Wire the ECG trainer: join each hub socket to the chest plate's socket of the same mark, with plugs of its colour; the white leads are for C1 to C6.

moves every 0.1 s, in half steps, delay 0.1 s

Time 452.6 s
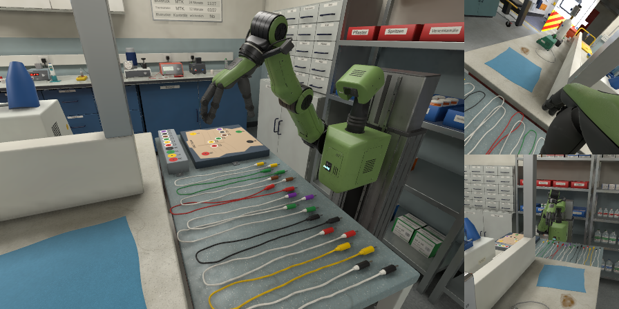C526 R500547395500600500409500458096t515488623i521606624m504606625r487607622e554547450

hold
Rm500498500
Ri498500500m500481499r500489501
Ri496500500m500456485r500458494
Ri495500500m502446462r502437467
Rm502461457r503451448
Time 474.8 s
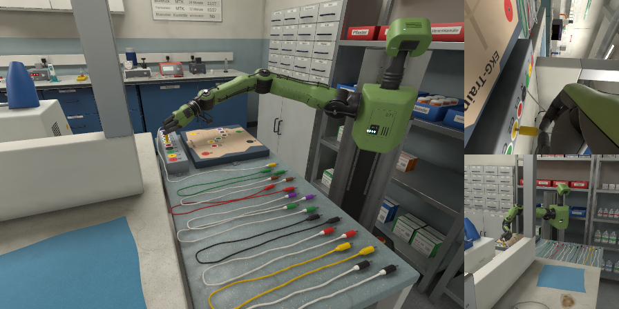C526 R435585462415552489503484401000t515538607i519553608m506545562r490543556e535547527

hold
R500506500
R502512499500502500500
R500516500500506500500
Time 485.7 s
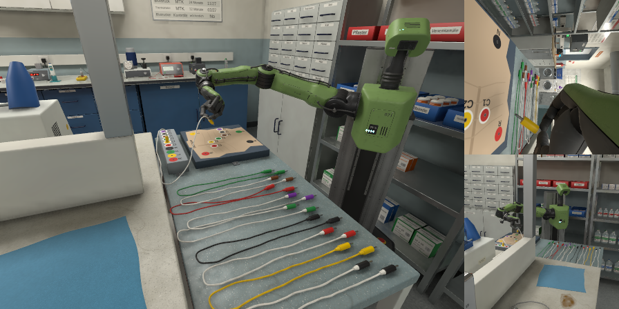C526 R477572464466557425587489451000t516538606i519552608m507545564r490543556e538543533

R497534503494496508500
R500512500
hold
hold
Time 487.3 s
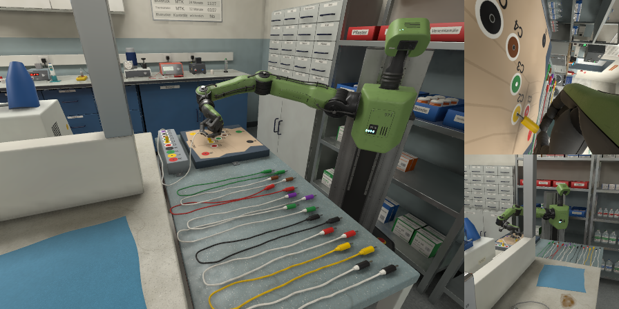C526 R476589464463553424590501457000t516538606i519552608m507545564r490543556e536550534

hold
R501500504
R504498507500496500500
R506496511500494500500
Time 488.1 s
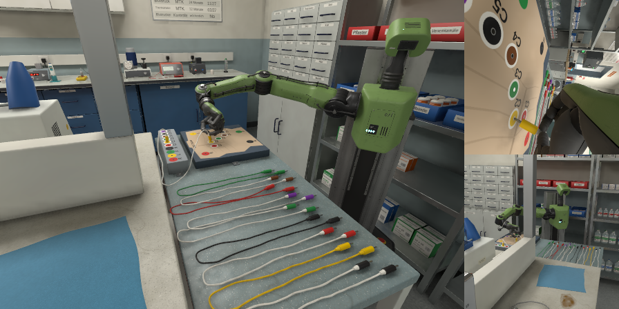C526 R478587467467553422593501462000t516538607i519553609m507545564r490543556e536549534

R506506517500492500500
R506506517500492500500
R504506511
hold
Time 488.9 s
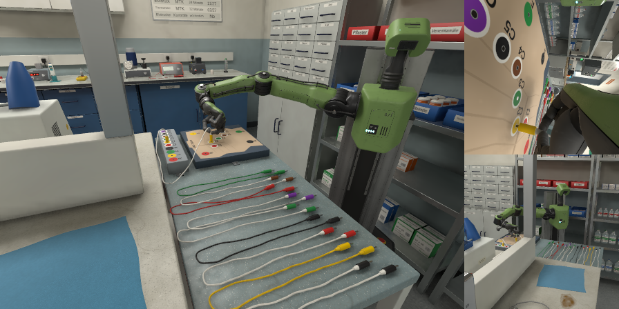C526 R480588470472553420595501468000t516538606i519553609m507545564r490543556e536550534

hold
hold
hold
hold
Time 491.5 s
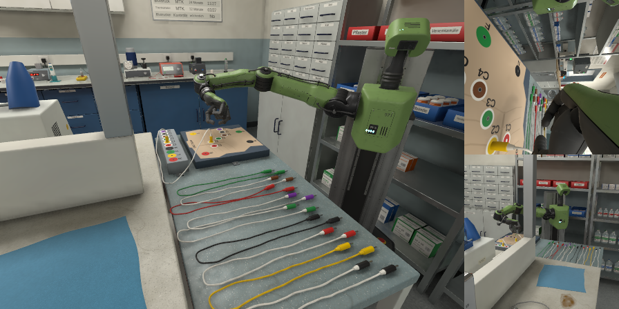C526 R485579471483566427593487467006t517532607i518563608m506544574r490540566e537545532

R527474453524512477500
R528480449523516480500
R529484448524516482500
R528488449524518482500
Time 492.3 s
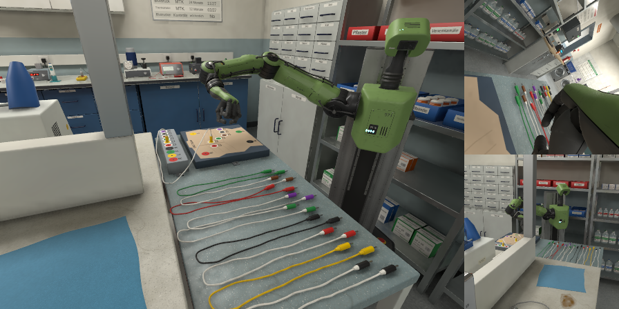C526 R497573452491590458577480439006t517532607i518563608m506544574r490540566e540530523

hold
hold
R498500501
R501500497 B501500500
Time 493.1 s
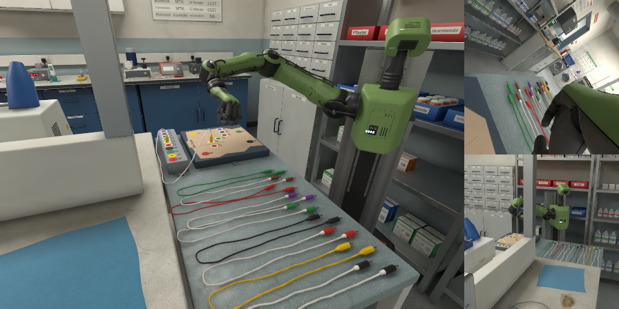C526 R496572444491592461574480436006t517532607i518563608m506544574r490540566e539527517

B515500507
hold
hold
hold
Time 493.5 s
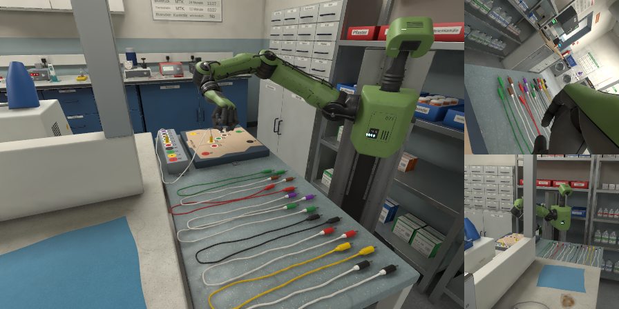C526 R494572435492592462575480437006t517532607i518563608m506544574r490540566e534527508

hold
hold
hold
R520508489510506491500
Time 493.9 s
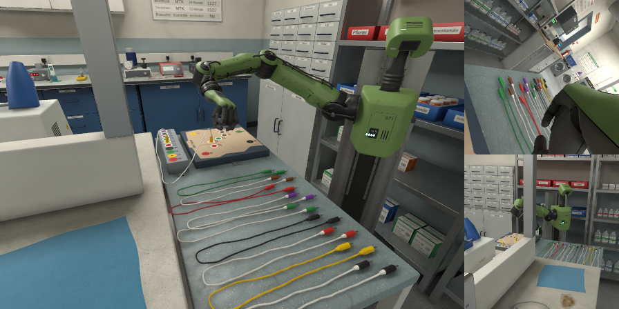C526 R494573436492592462575480437006t517532607i518563608m506544574r490540566e534527508

R537518477517512482500
R546524472522514478500
R544524475522516478500
R545526477522518478500
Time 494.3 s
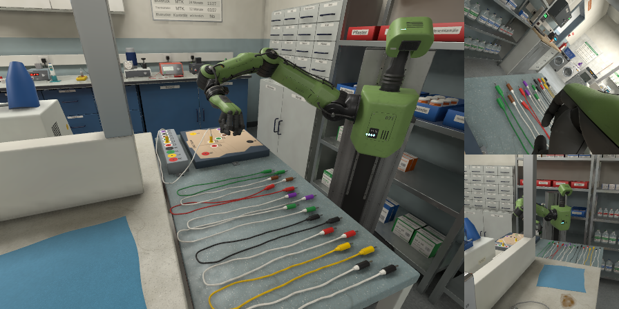C526 R501577432501597474567480428006t517532607i518563608m506544574r490540566e535525506

R546528474523518480500
R544528475522518482500
R544528475522520484500
R543532476522520484500
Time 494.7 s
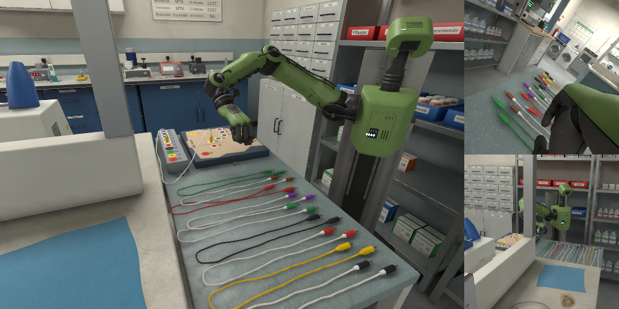C526 R511582427512599489554484417006t517532607i518563608m506544574r490540566e536523502

R539536479523520486500
R536540480523522486500
R534542481522522489500
R527544485516518493500
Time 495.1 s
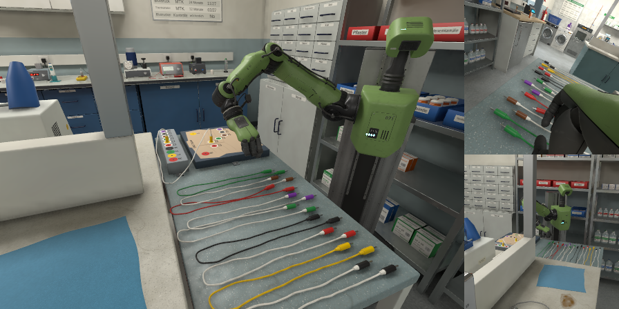C526 R519590423522597503539494408006t517532607i518563608m506544574r490540566e537520497

R516544493511512494500
R508528498506508498500
hold
hold
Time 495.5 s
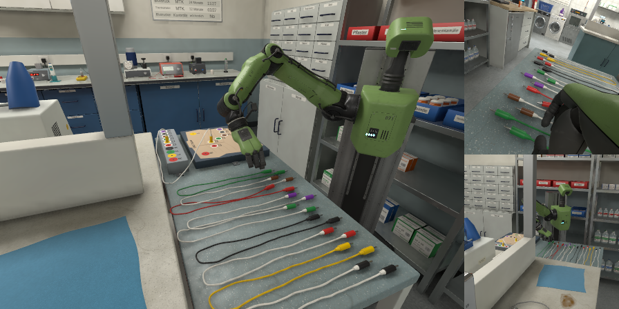C526 R523598422526596509531500405006t517532607i518563608m506544574r490540566e536521493

R500498500
R500502500
R509514503499498498500
R518526505
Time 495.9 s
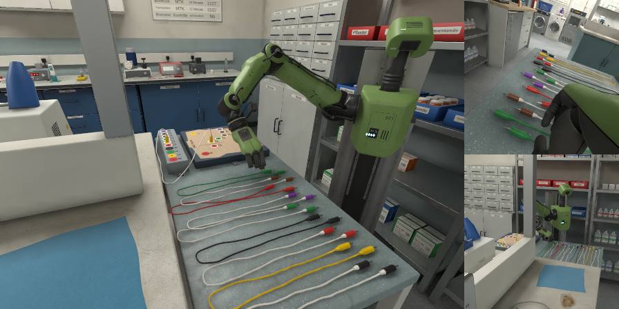C526 R523598422526596509531500405006t517532607i518563608m506544574r490540566e536521493

R518530505
R513530502
R509526501
R504520501
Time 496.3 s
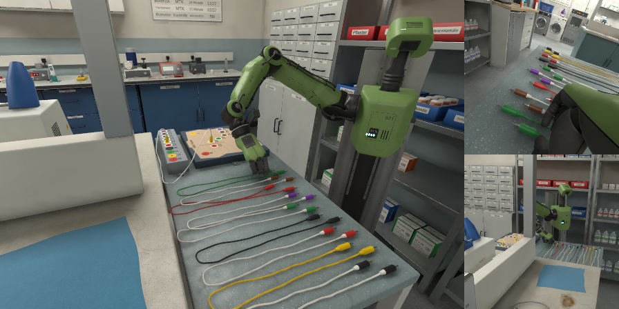C526 R526604423527596509532500405006t517532607i518563608m506544574r490540566e535523494

R503510501
hold
R500500500
hold
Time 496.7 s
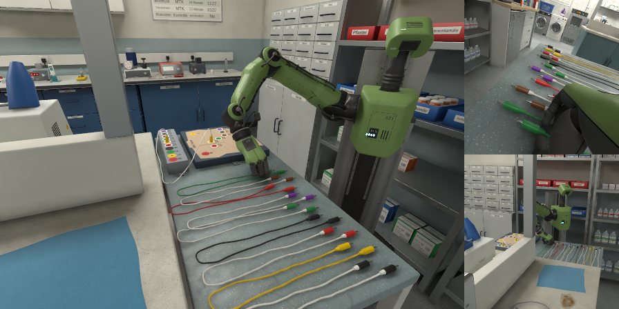C526 R527606423527596509532500405006t517532607i518562608m506544574r490540566e535524494

hold
R500502500
Ri499499500
R500502500
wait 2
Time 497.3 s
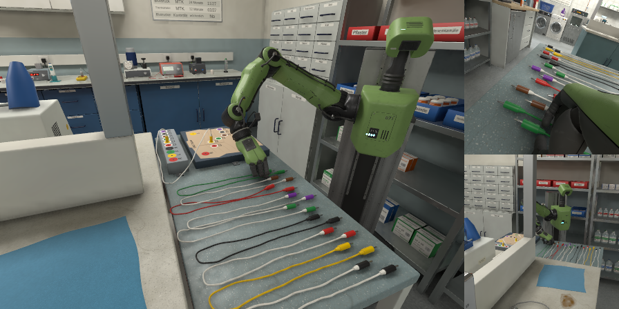C526 R526606423526596509532500405006t517532607i518562608m506544574r490540566e535524494

R500504500t500501500
R502506499
hold
Ri500499501
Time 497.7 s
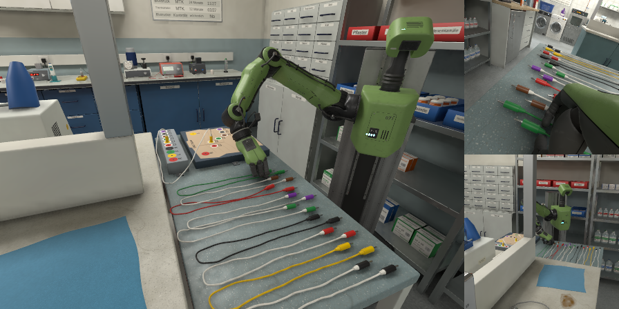C526 R526606423526596508532500405006t517532606i518562608m506544574r490540566e535524494

hold
hold
hold
Rt500504500i500495500
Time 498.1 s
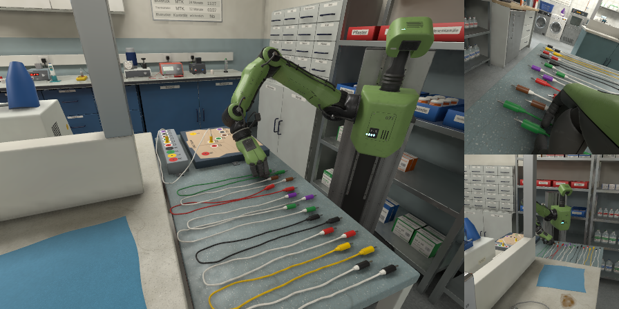C526 R526606423526596508532500405005t517532606i518562608m506544574r490540566e535524494

hold
Rt500504500i501495500
Ri501495500
Ri501495500
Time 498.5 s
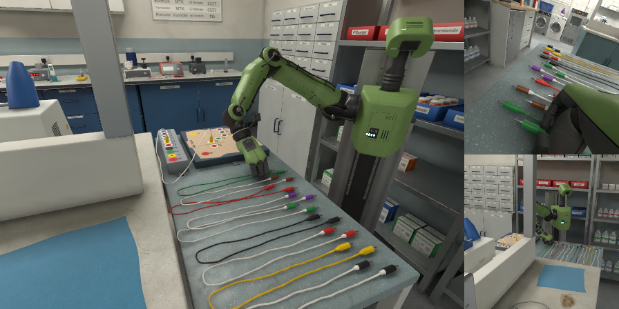C526 R527606423526596508532500405000t518536606i518558608m506544574r490540566e535524494

R500504500t500499500i499500500
Rt500503498i500495497m500500499r500500499
Rt501509495i502490494m500500497r500500497
Rt502513493i503487492
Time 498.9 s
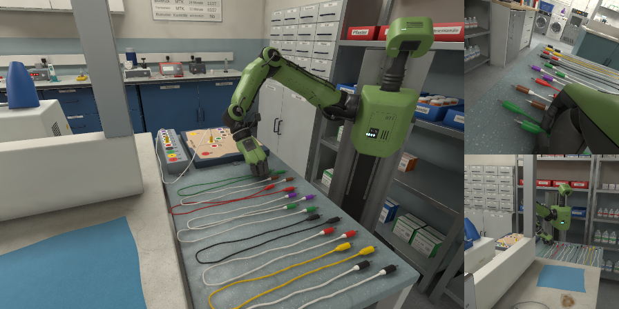C526 R527607423526596508532500405000t518536606i519555607m506544574r490540566e535524494

Ri502488493m500500497r500500497
R500500500m500500497r500500497
R496482499m500500497
R491460497t501511495i502490495m500500497r500500497
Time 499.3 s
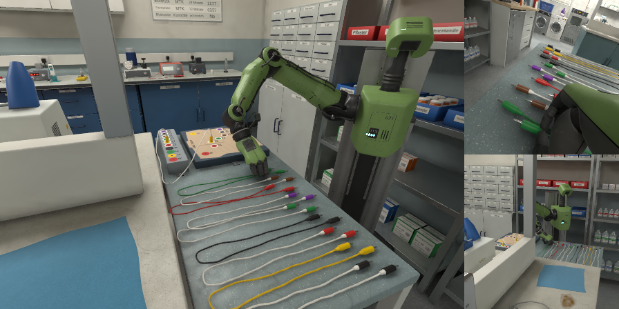C526 R527607423526596509532500405000t518537605i519553606m506544570r490540562e535524494

R480438496493498504500t501507497i501494497m500500497
R465426495482496510500t501506498i501495498m500500497r500501497
R448418494478496518500t501506497m500500497
R437416493476498523500t501507497i501494497m500500497r500501498
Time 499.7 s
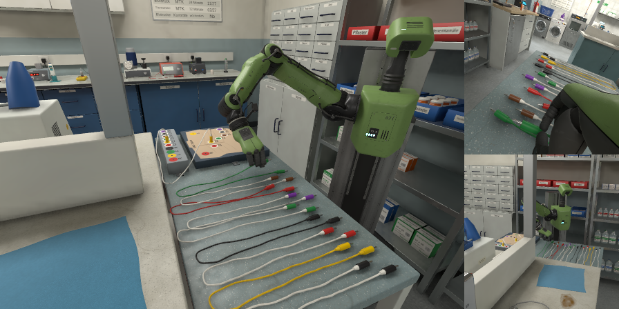C526 R522595422523597503533495406000t517537606i519553607m506544566r490540558e536521496

R430418491477500526500m500501498r500501499
R424424493478502530500
R420432493479504532500r500501499
R418440493480506534500
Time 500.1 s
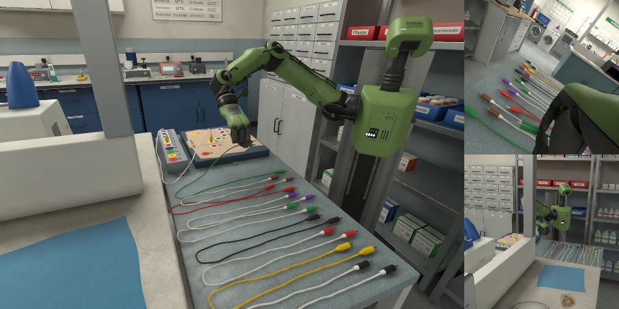C526 R507578420505599487536486408000t517537606i519553608m506544563r490542557e538518500

R417448496481508533500
R416458500484510535500
R410472508484510535500
R409486517484510535500
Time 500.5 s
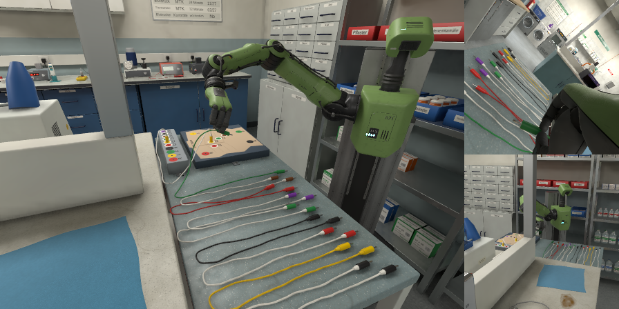C526 R488567419480595474535482408000t517537607i519553608m506545563r490543556e539518501

R407494526484510535500
R410496534486510536500
R411498537489510537500
R414500541491512537500
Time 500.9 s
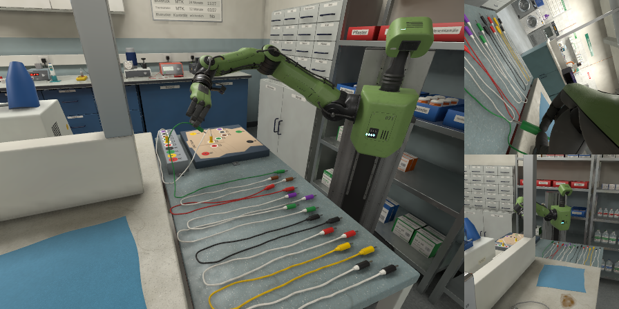C526 R468564424456583466533480408000t517537607i519553608m506545563r490543556e536523505

R417504542493514536500
R421510541497516535500
R426522539501518535500
R435534534502520533500
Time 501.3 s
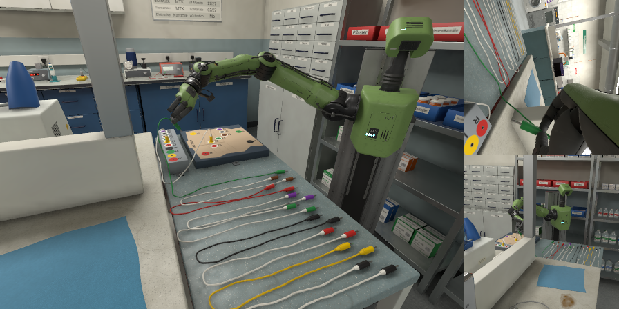C526 R450565433433567468529484406000t517537607i519553608m506545563r490543556e533529509

R456546525504518526500
R475552514506512517500
R491536505503508510500r500501500
hold
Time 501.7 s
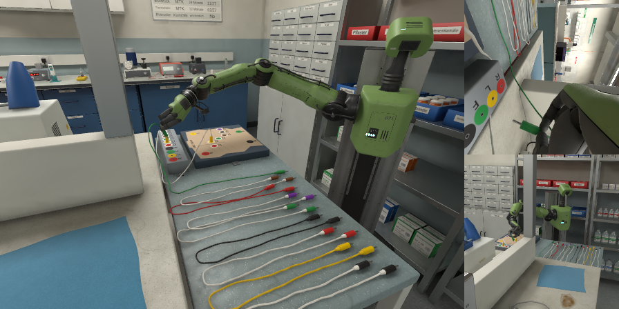C526 R439573439418553478520491402000t517537607i519553608m506545563r490543556e531536512

hold
hold
hold
R504516499499502498500
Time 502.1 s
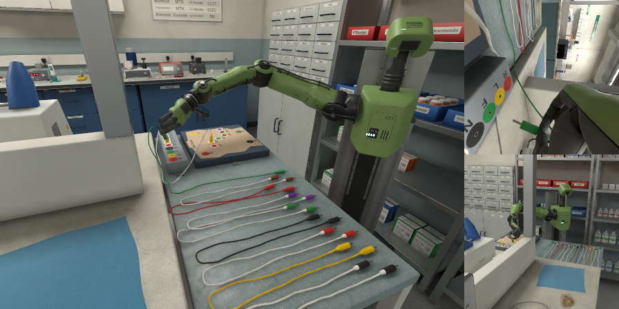C526 R439575439417552480518492402000t517537607i519553608m506545563r490543556e531536513

R506532498497506499500
R506536498497506499500
R502526499499506498500
R502518499500506500500
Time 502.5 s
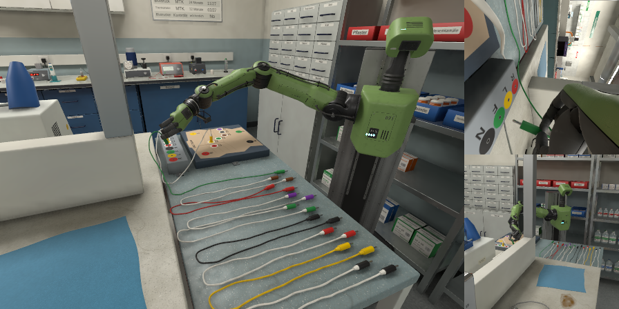C526 R439580439417552482515491402000t517537607i519553608m506545563r490543556e531538514

R500512500500504500500
R501508502500502500500
R500504500
R502504499500502500500
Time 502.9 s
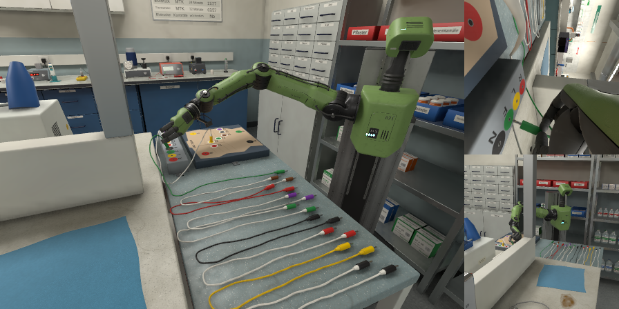C526 R439583439416553485512491401000t517537607i519553608m506545563r490543556e530539514

R502506499
R500508500500504500500
R500508500
hold
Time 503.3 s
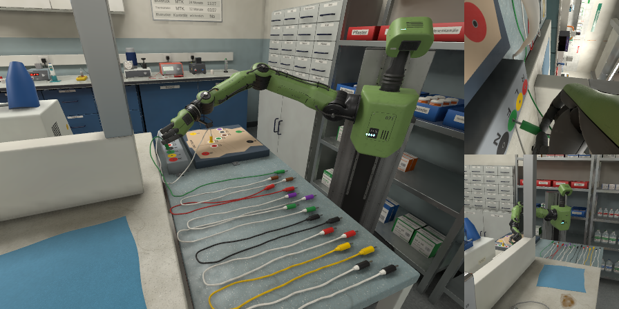C526 R439584439416553486511490401000t517537606i519553608m506545563r490543556e530540514

hold
R503502501500498500500t501508496i501492496
R504502501499492498500t502510495i502491495
R511500503499486498500t502511494i502490494
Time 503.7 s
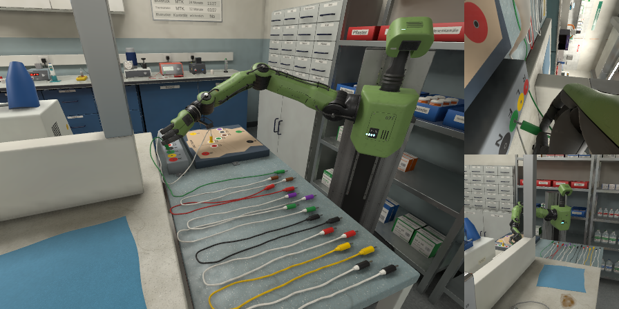C526 R440585439416552486510490401000t517537606i519553608m506545563r490543556e530540514

R516500503500482500500t503513493i503489493
R520502502501478502500t503514492i503487492
R520504502500478500500t503515491i503487491
R513506502499486498500i503486491
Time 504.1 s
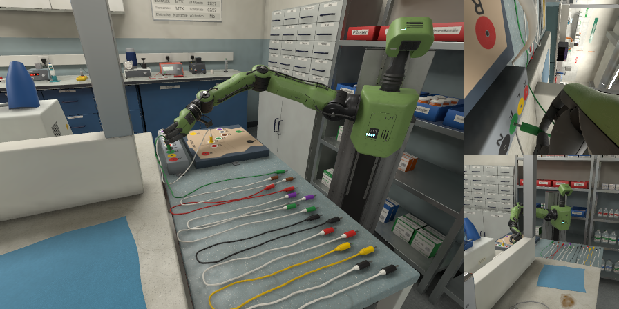C526 R442584439418552476522491403000t516537607i519553608m506545563r490543556e531542517

hold
hold
hold
hold
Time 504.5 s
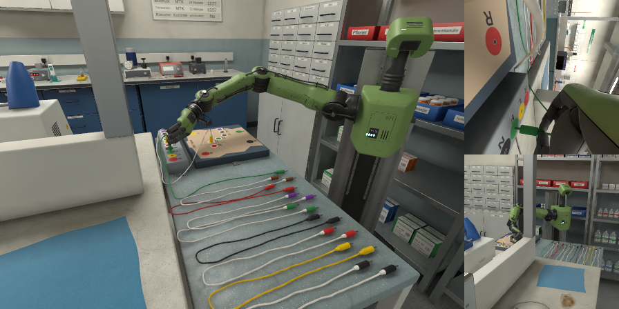C526 R444584439420553471528490404000t516537607i519553608m506545563r490543556e531544519

hold
hold
hold
hold
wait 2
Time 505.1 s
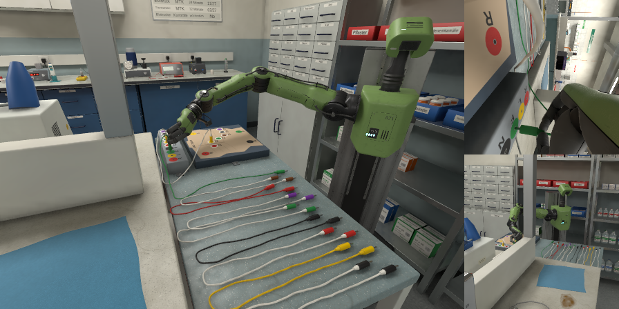C526 R444584439420553471528490404000t516537607i519553608m506545563r490543556e531544519

hold
R500510500
R500516500500502500500
R500520500500504500500
R501520502500506500500
R501524502502506499500
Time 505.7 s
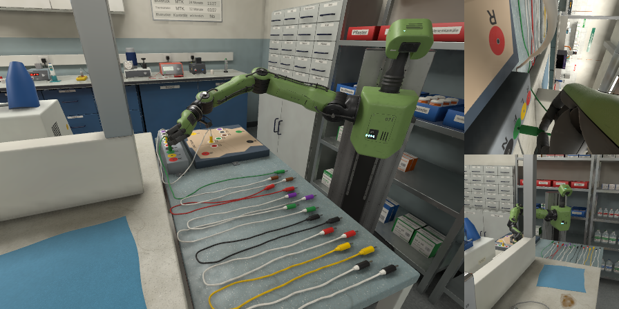C526 R444585439419552472526490404000t516537607i519553608m506545563r490543556e531545519

R499528503502506499500
R498528501
hold
hold
